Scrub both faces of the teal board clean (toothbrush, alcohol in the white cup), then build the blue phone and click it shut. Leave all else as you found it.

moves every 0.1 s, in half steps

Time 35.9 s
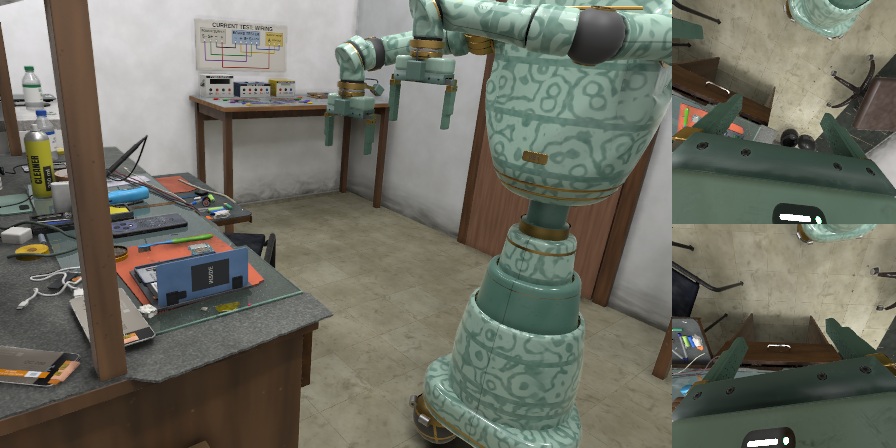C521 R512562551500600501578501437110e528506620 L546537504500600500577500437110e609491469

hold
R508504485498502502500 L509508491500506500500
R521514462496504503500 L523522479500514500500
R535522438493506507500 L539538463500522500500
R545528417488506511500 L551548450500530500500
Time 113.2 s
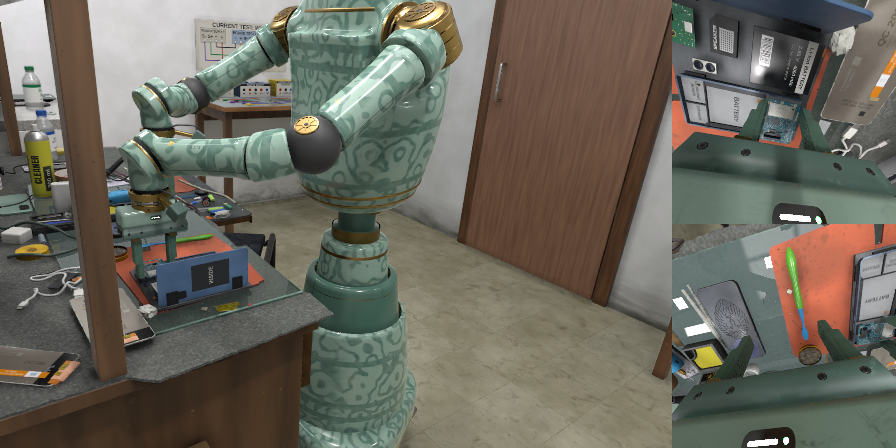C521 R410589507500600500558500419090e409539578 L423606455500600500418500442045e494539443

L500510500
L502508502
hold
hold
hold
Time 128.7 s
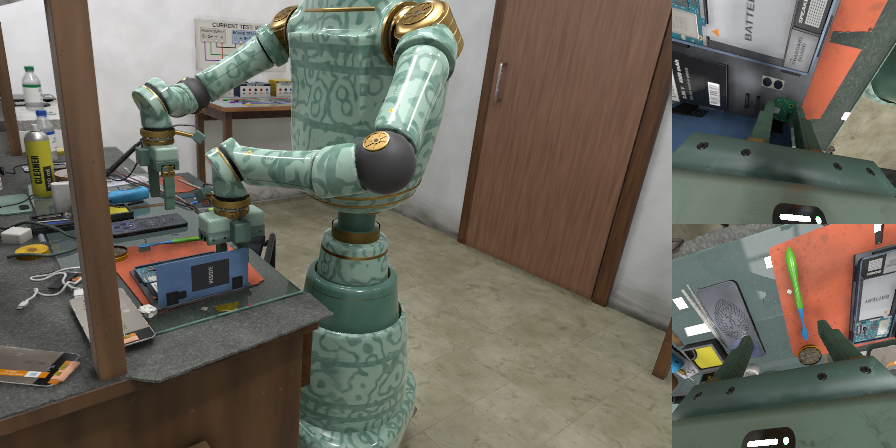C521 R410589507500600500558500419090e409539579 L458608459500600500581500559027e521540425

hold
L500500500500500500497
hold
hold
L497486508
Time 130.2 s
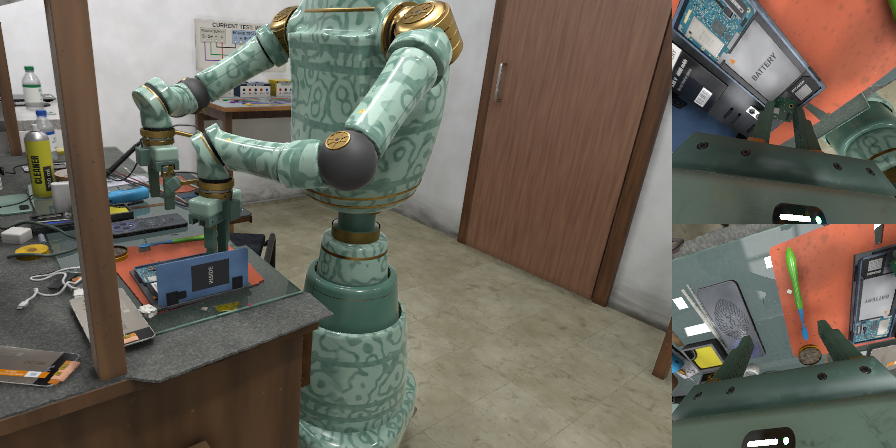C521 R410589507500600500558500419090e409539578 L448604474500600500531500595027e508542434

L502500500500408500500
L500500500500400500500
L500498500500398500500e503508504
L502498500498398500500
L502500500498398500500
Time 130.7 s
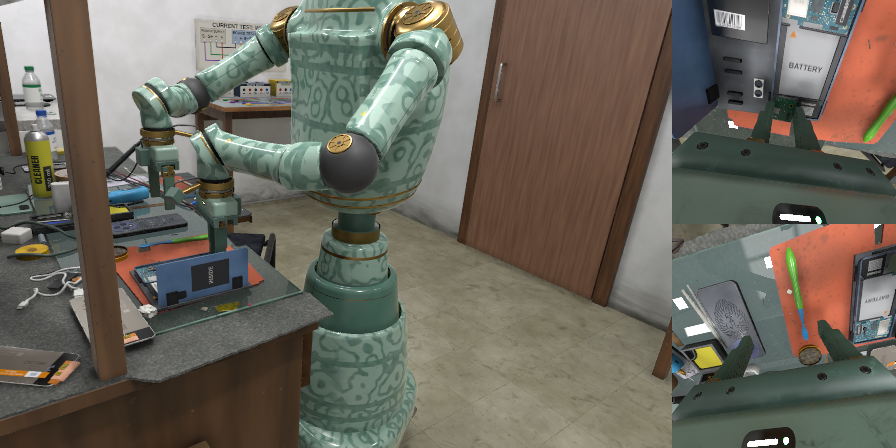C521 R410589507500600500558500419090e409539578 L448604474500600500440500580027e509543434

L500500500498398500500
L500500500500398500500
L500500502500398502500
L502498500498398500500e503508504
L502498500498398500500
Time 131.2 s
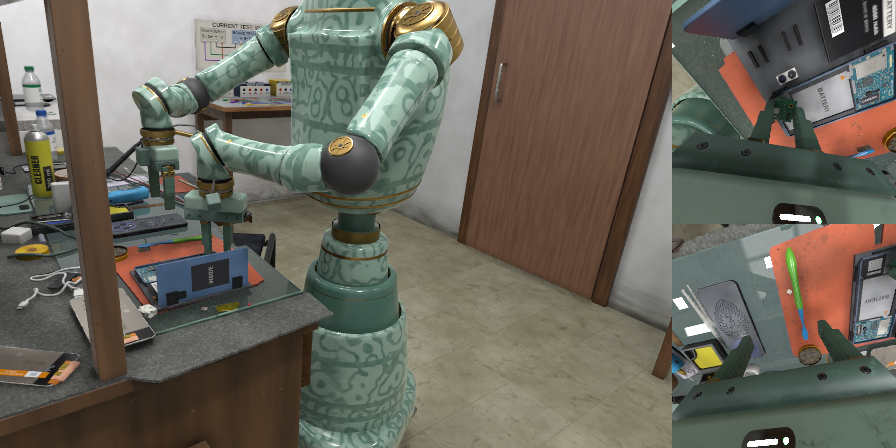C521 R410589507500600500558500419090e409539579 L448604474500600500400500496027e509544435

L500500502500402500500
L500500502500418500500
L502500500500438500500
L502508500500466500500
L500514500
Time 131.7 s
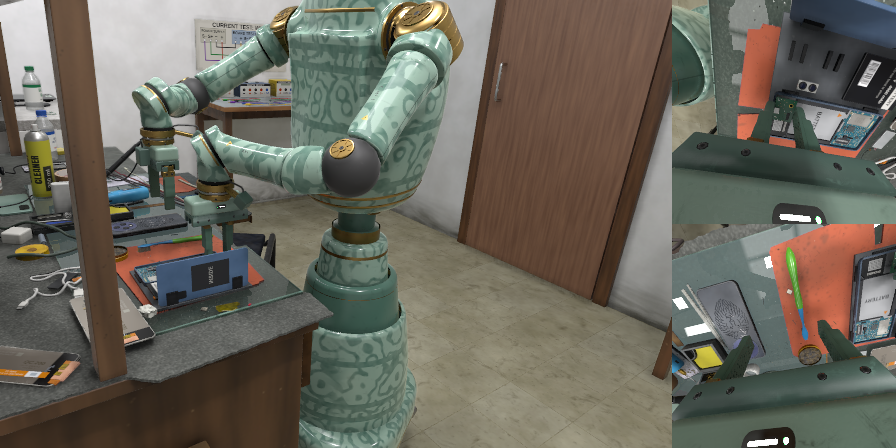C521 R410589507500600500558500419090e409539579 L448606474500600500418500442027e509545435

L500510500
hold
hold
hold
L500498500500498500500
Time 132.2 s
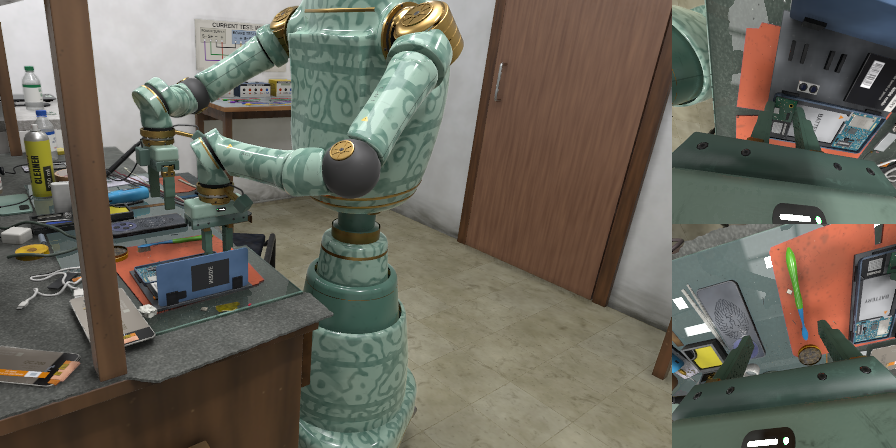C521 R410589507500600500558500419090e409539579 L448607474500600500418500442027e510546436

hold
hold
hold
L502502502500498500500
L500504502500496502500
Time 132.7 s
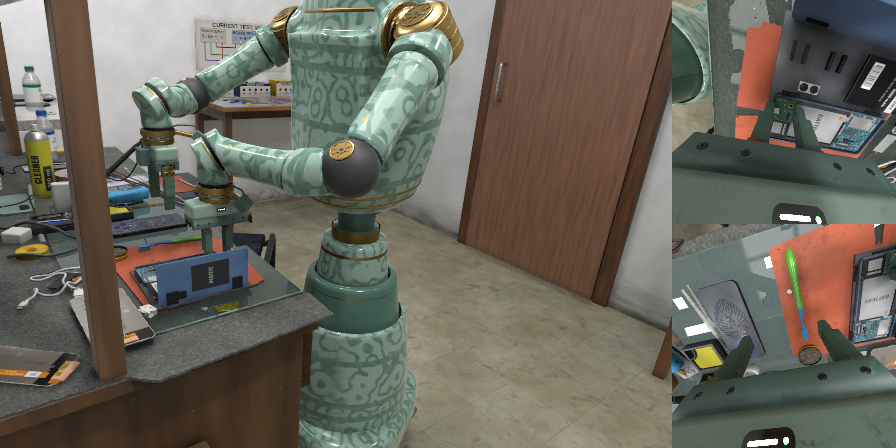C521 R410589507500600500558500419090e409539578 L448607474500600500419500441027e510546436

hold
hold
hold
L502500500500500500505
hold
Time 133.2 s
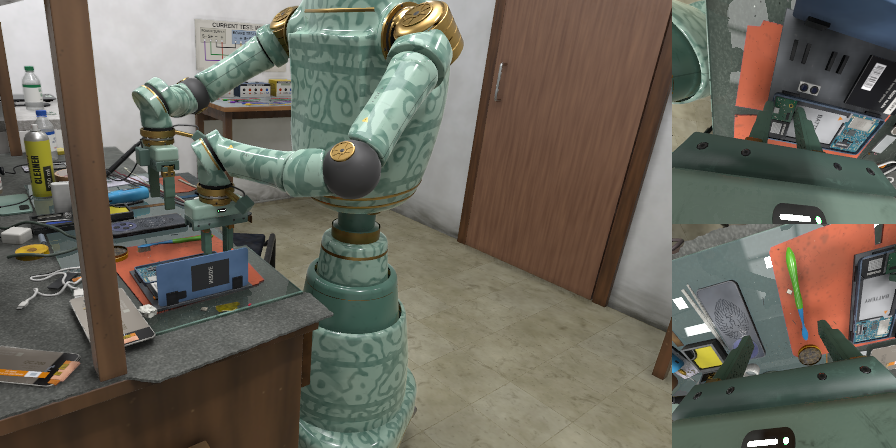C521 R410589507500600500558500419090e409539578 L448607474499600500420500440032e510546436

hold
hold
hold
hold
L500498502
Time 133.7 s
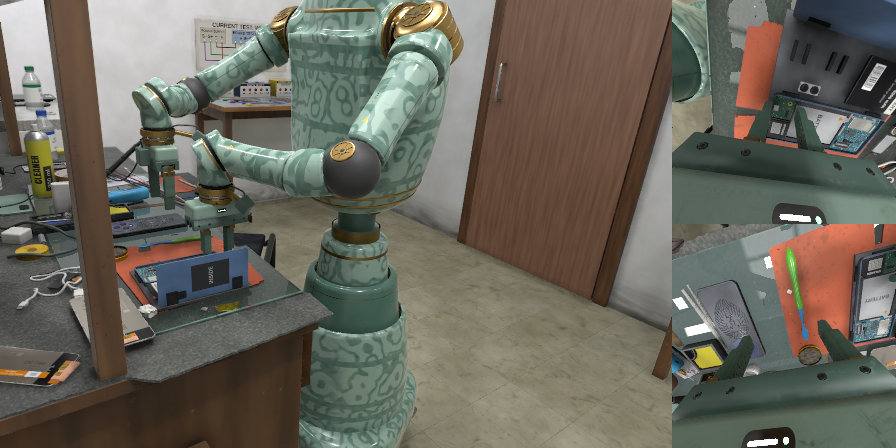C521 R410589507500600500558500419090e409539578 L448607474500600500420500440032e510546436

hold
L501490492
L501480478
L501478466500502500500
L500486456
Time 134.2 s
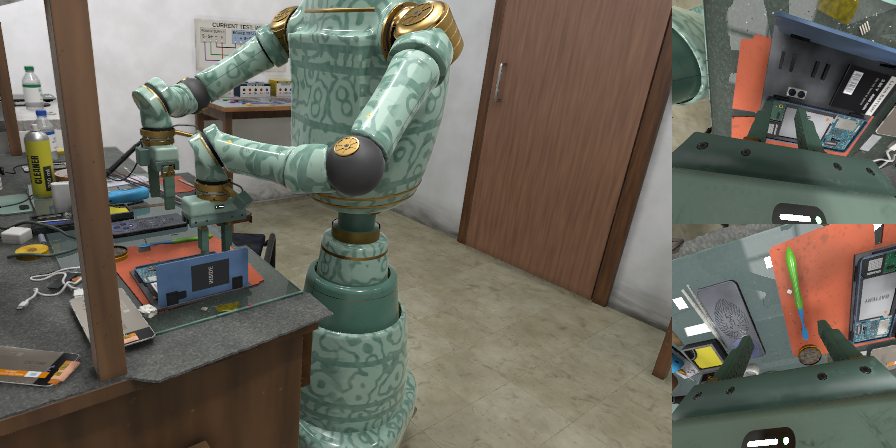C521 R410589507500600500558500419090e409539578 L448604469499600500419500441032e511544433

L501492464
L500496482
hold
hold
hold
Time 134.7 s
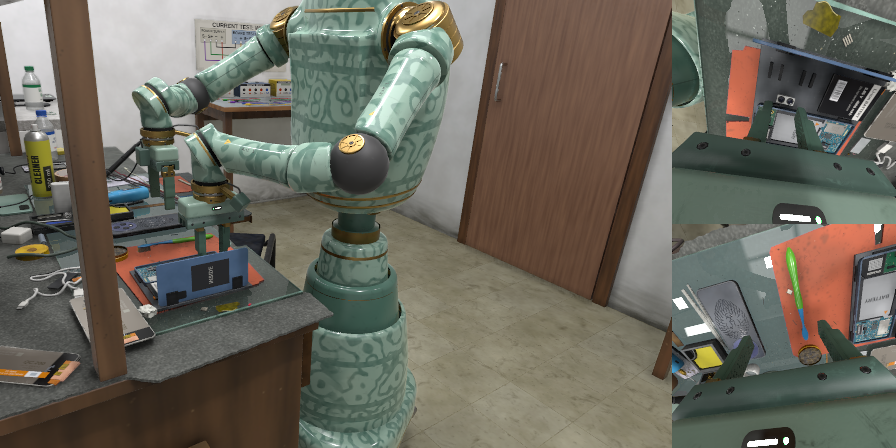C521 R410589507500600500558500419090e409539579 L448603465500600500419500441032e512543431

hold
hold
hold
L507506491500502500500
L514512484
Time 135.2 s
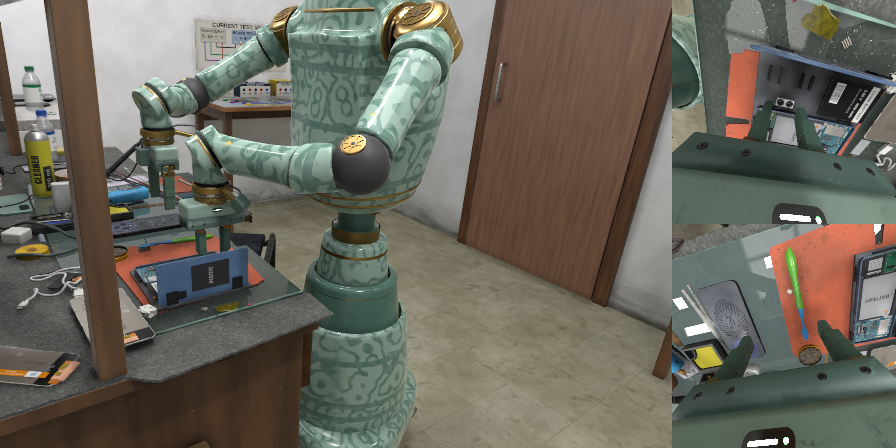C521 R410589507500600500558500419090e409539578 L448604464500600500419500442032e513543431

L512516487500502500500
L504518497
L500512500
hold
hold
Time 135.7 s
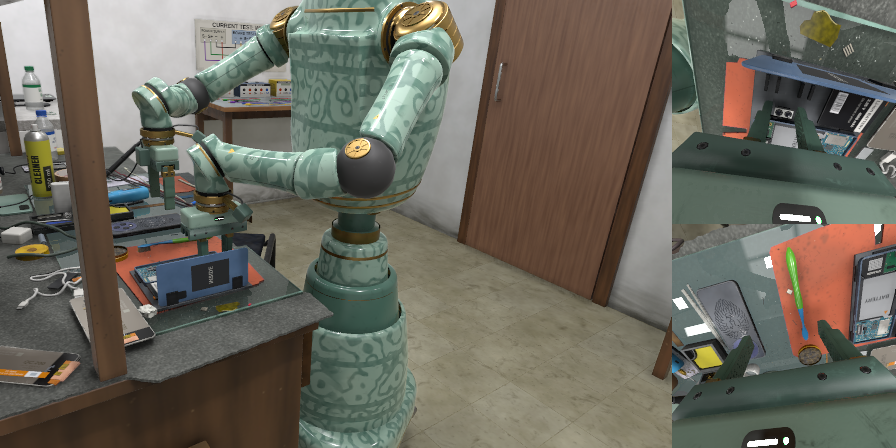C521 R410589507500600500558500419090e409539579 L449607463500600500418500442032e515544431

L500498500500500500490
hold
hold
hold
L502500500500500500497
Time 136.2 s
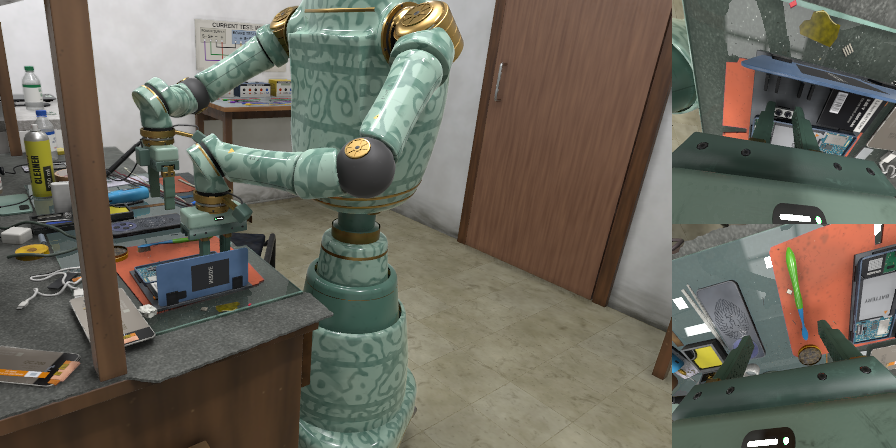C521 R410589507500600500558500419090e409539578 L449607463500600500418500442025e515544431

hold
hold
L492486501
L479476503
L453482506
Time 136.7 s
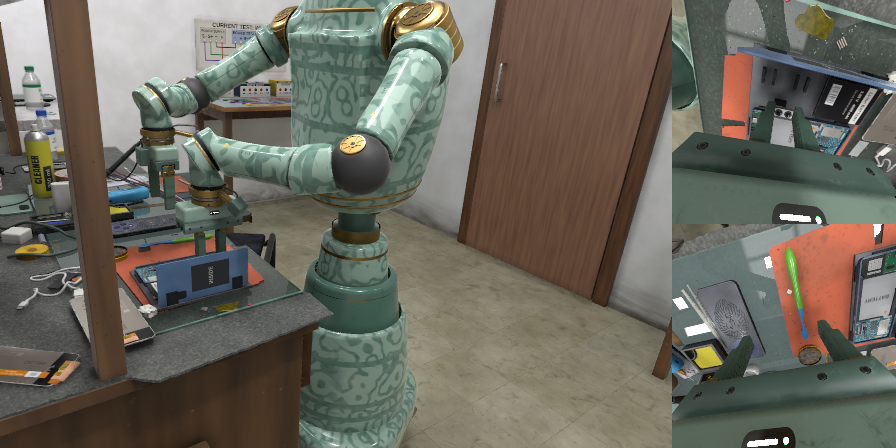C521 R410589507500600500558500419090e409539578 L446604463500600500418500442025e513543431

L427494506
L412496508
L410498508
L416498509
L428500509
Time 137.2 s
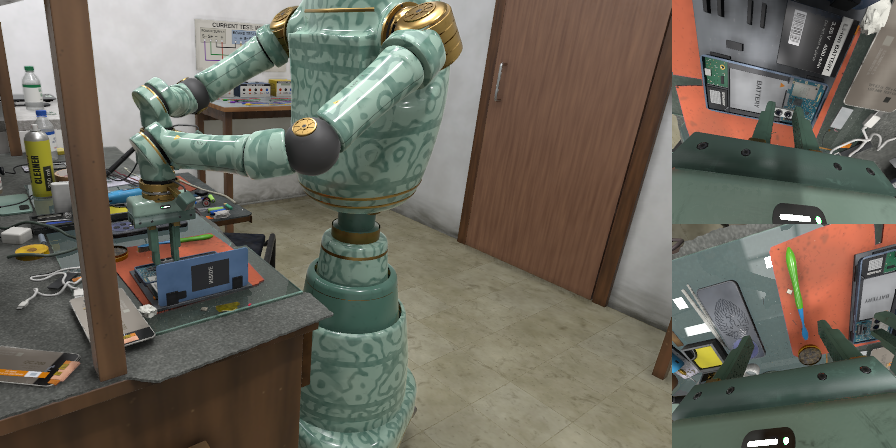C521 R410589507500600500558500419090e409539578 L423604465501600501418501442025e494540444

L453510504
L480516501
L494512499
hold
hold
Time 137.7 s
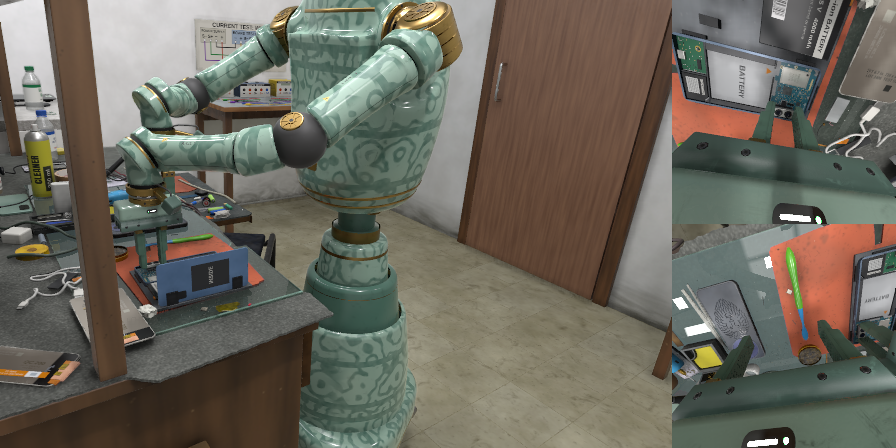C521 R410589507500600500558500419090e409539578 L419606466501600500418501442025e488539450

hold
hold
hold
hold
L502506500
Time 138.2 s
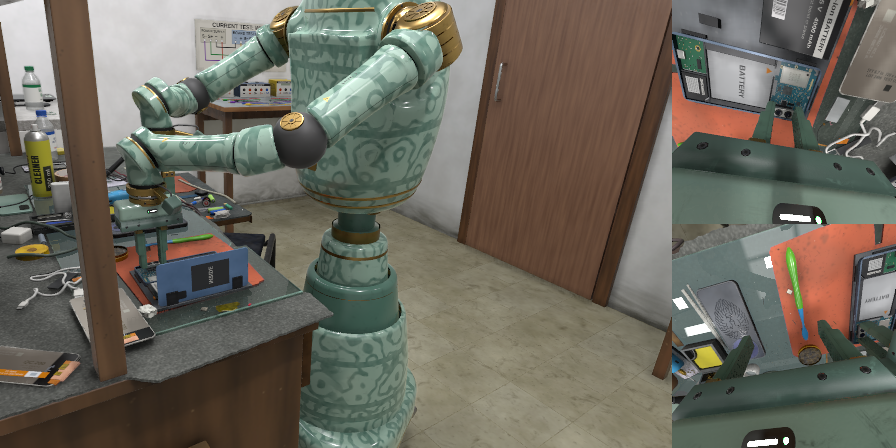C521 R410589507500600500558500419090e409539579 L419607466500600500418500442025e488539450

L502512500498498502500
L502510502
L502502502500500500500
hold
hold
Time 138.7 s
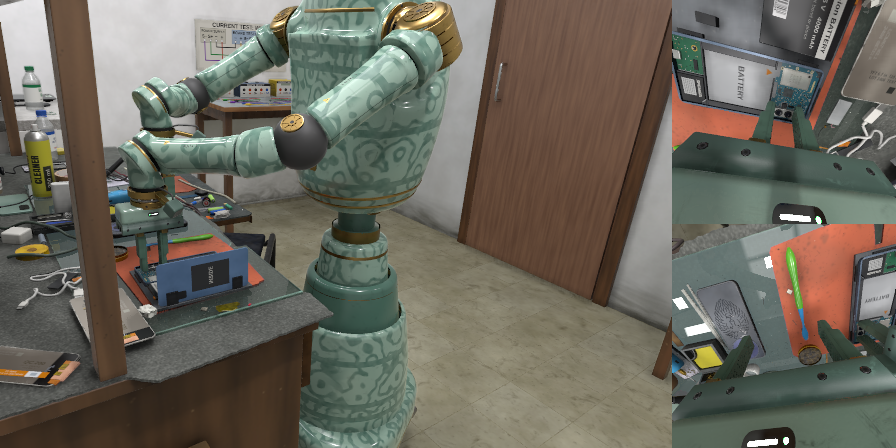C521 R410589507500600500558500419090e409539578 L419608466500600500419500442025e488539450

L500502500500500500505
hold
hold
L502502502
hold
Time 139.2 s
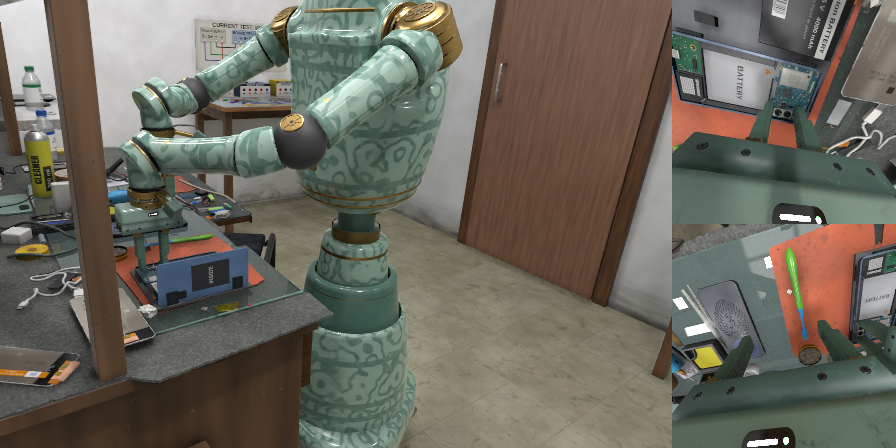C521 R410589507500600500558500419090e409539578 L419608466500600500419500442030e488539450

hold
hold
L502500502
L504492499500500500506
L509478493
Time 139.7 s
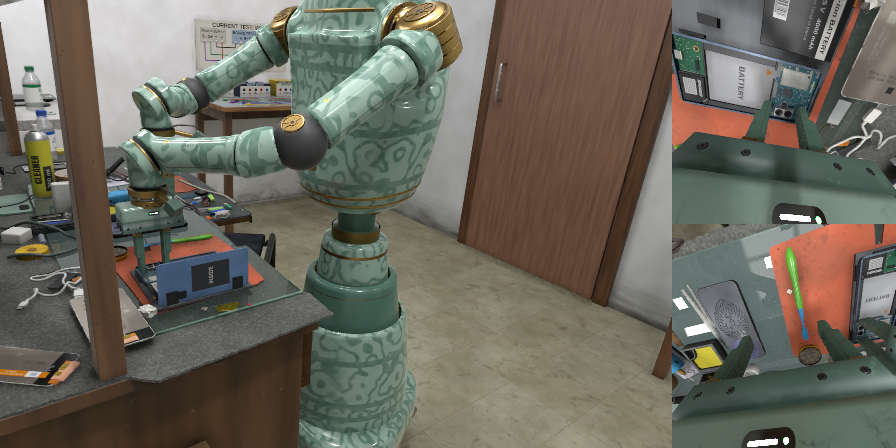C521 R410589507500600500558500419090e409539578 L419607465500600500419500442036e489539450

L522472473500500500532
L543482447
L550492440500500500515
L541496451
L524496473
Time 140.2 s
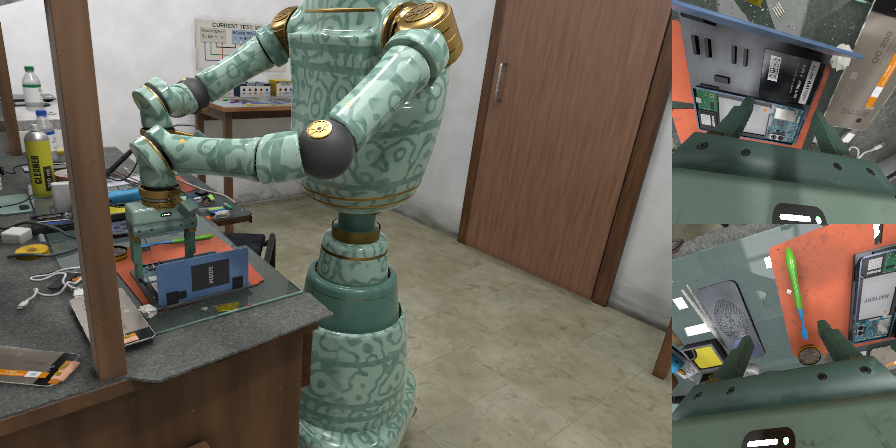C521 R410589507500600500558500419090e409539579 L429603453500600499419499442081e499539438

L510498489
L502500498
hold
hold
hold
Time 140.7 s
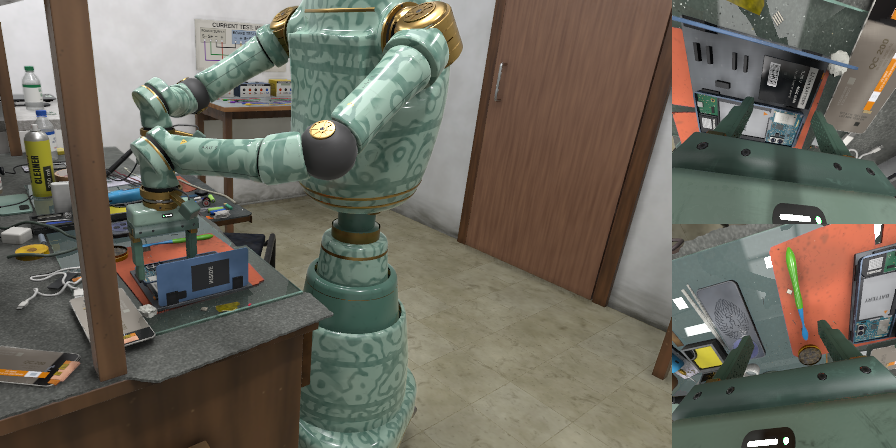C521 R410589507500600500558500419090e409539579 L429603452500600499419500442081e500539437

hold
hold
L510500487
L520502474502502500500
L524508471
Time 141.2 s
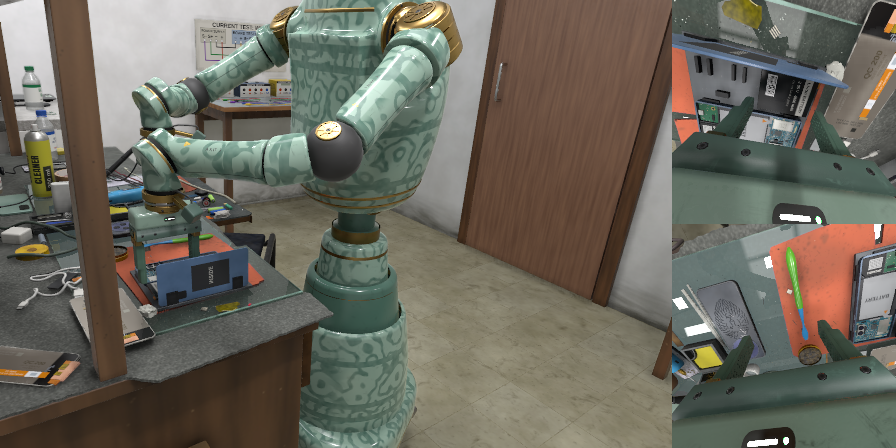C521 R410589507500600500558500419090e409539578 L432604449500600500418500443081e502539435

L521514477
L512516485
L503514494
L500508500
hold
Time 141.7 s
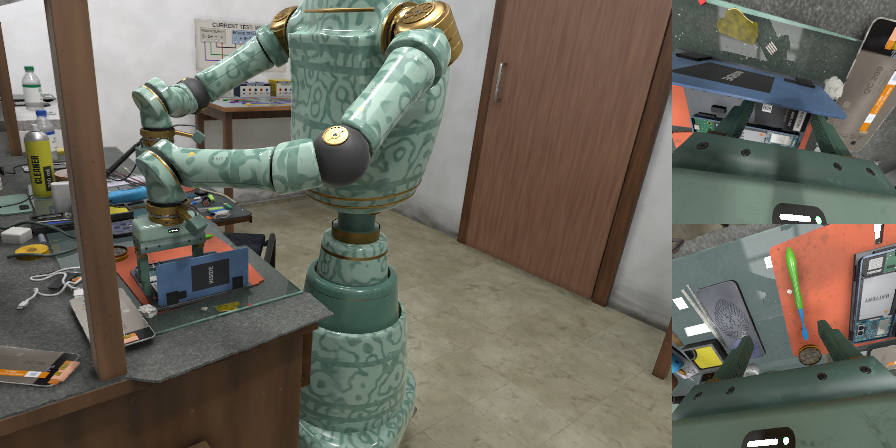C521 R410589507500600500558500419090e409539579 L434607446500600500418500443081e505541434

hold
L502498500500500500492
hold
hold
hold
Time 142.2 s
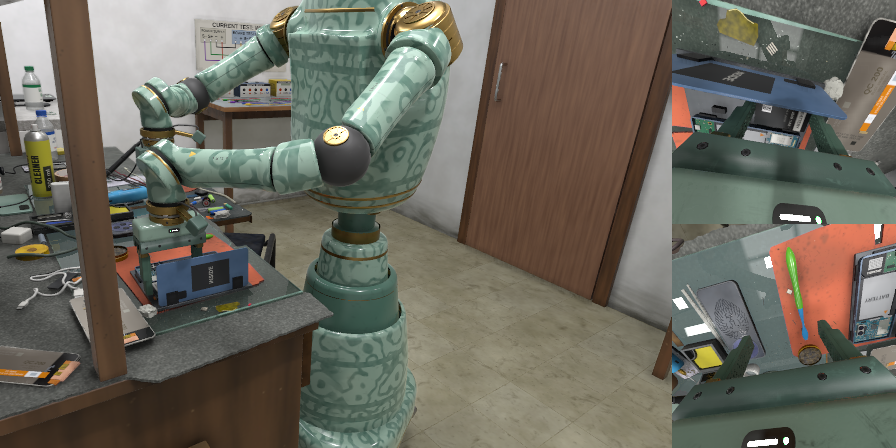C521 R410589507500600500558500419090e409539578 L434607446500600500418500443075e505541434

hold
hold
L501486510
L500476526
L500482557
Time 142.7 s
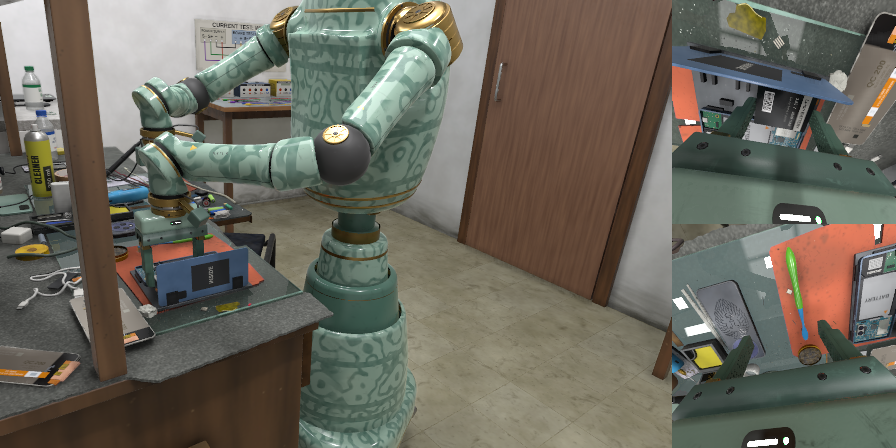C521 R410589507500600500558500419090e409539578 L434604450500600500418500442075e505540434

L501494581
L500500591
L501502585
L502510557
L500516526
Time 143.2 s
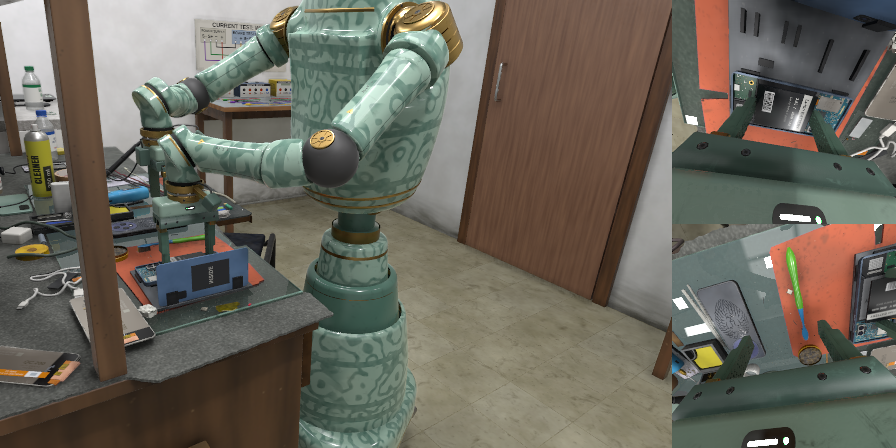C521 R410589507500600500558500419090e409539578 L435606470500600500418500443075e501543440

L501510510
hold
hold
L500500500
hold
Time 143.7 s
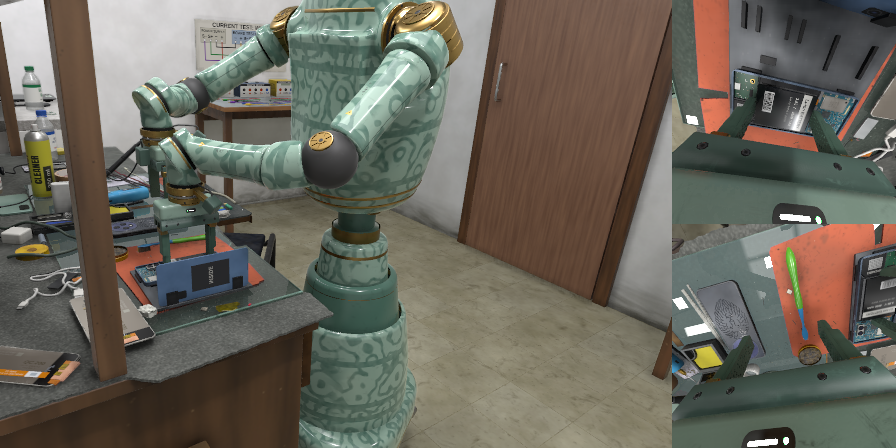C521 R410589507500600500558500419090e409539578 L434607470500600500418500442075e501544441

hold
hold
L500502500498500500500
L498506500
L498506500
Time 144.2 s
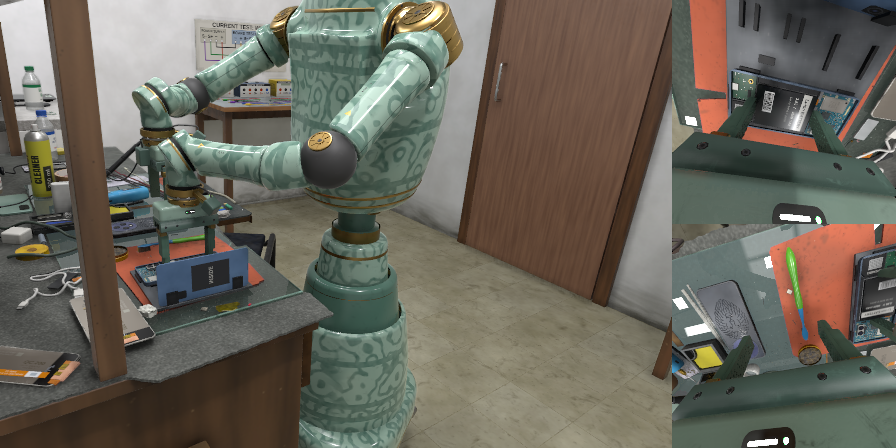C521 R410589507500600500558500419090e409539578 L434608470500600500418500442075e501544441

hold
hold
L502500500
L502498500
hold
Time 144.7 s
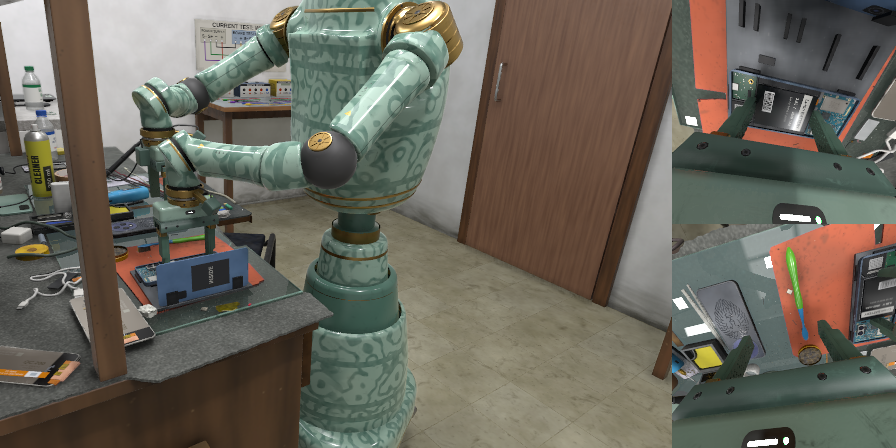C521 R410589507500600500558500419090e409539579 L434608470500600500418500442075e501544441

L500500500
L500500500500502500500
hold
hold
L500500500500500500505
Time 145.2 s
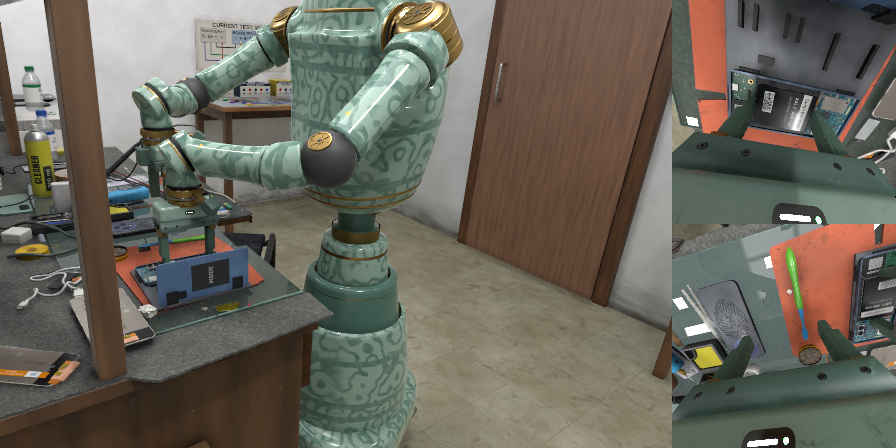C521 R410589507500600500558500419090e409539579 L434608470500600500418500443075e500544441

hold
hold
hold
hold
hold
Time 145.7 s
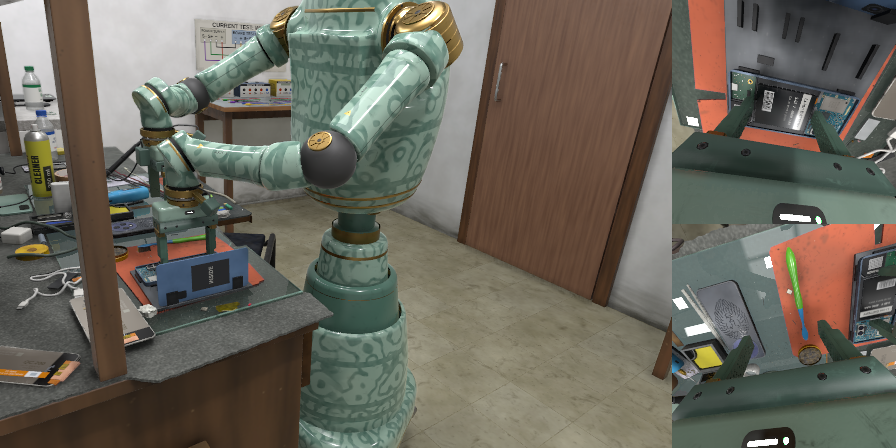C521 R410589507500600500558500419090e409539578 L434608470500600500418500443080e500544441

hold
hold
L500498500500498500495
L496490497500496500500
L489482492500490500485
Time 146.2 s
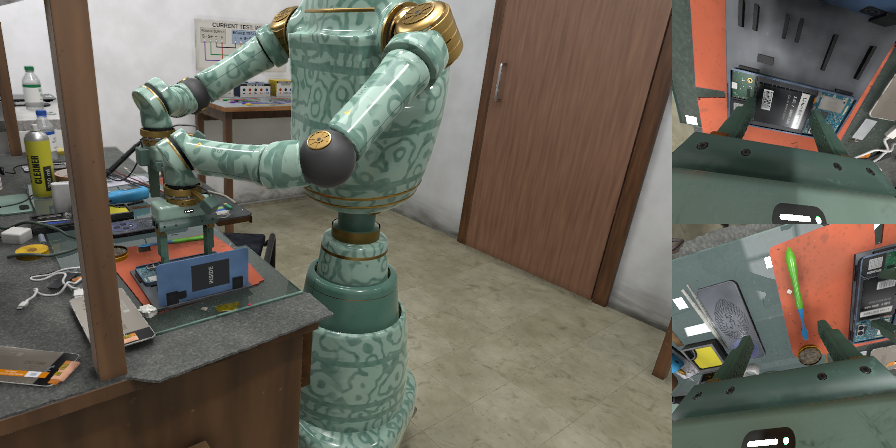C521 R410589507500600500558500419090e409539578 L433606470500600500419500441062e500544441

L476486485500480500500
L465496477500474500485
L459500472500470500500
L461498475502470500493
L470498480502476500500
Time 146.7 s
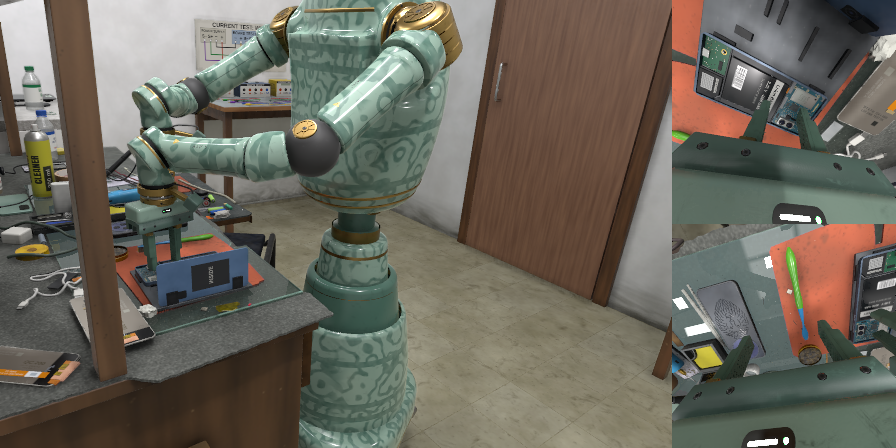C521 R410589507500600500558500419090e409539578 L424606463501600501437502423038e494540445

L480500485500480500500
L489498492498468500500
L496498497500448500500
L500498500500424502500
L502500500498404502500
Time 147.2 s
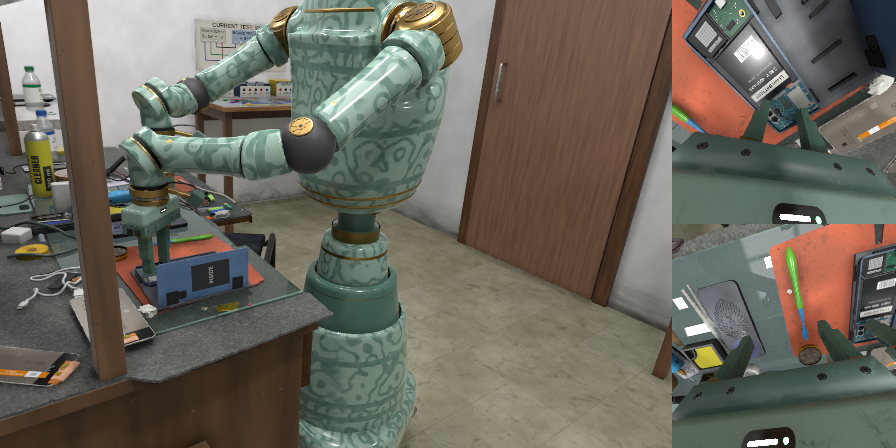C521 R410589507500600500558500419090e409539578 L422606462500600502482502402038e492540446

L500500502500396500500
L500500502500398500500
L502500500500416500500
L502500500500438500500
L500508500500464500500
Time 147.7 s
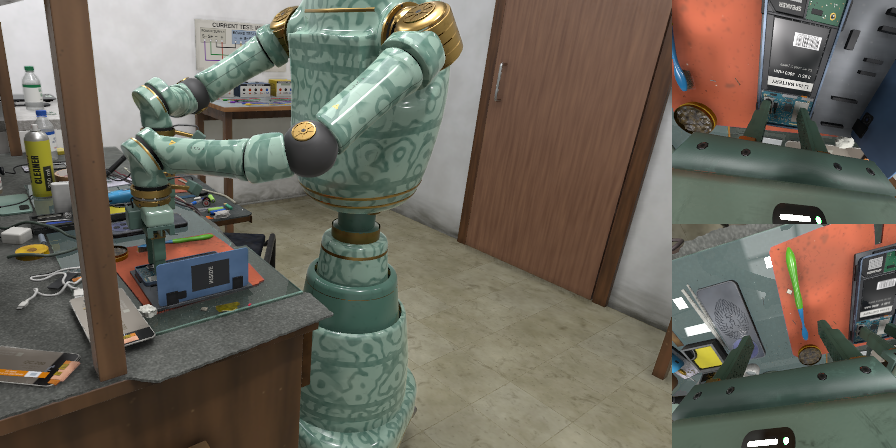C521 R410589507500600500558500419090e409539578 L422606462499600501556502417038e493541447

L500516500
L500520500
L502520500
L502528500
L502534500
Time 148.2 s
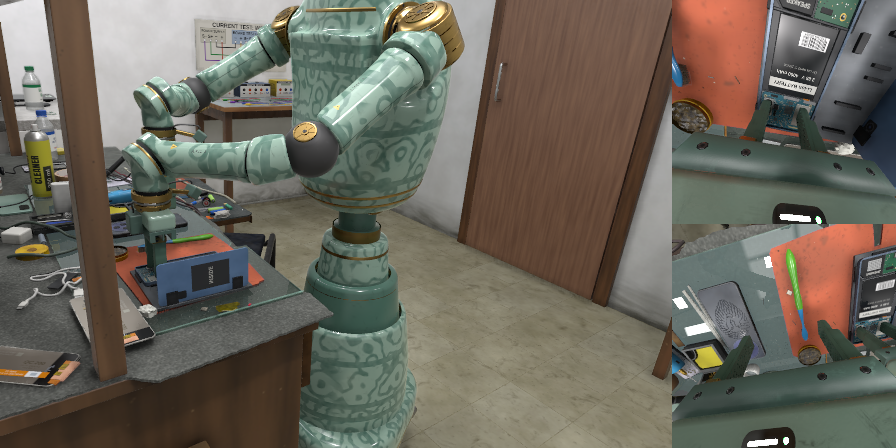C521 R411589507500600500558500419090e409539578 L421608462498600502557503418038e493542448

hold
L504534499
hold
hold
L504508501
